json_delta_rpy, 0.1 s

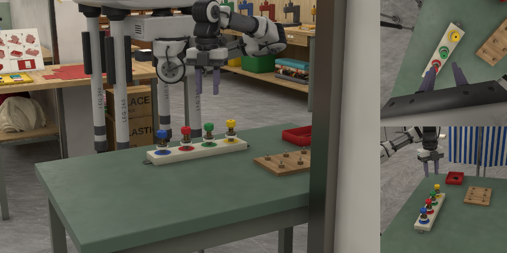R 603 -74 191, 1 0 -100, 77 64 0, 39. Base. Camera 1895 -846 500, -84 46 -27, 49 87 -3

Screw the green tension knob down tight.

{"done": true}
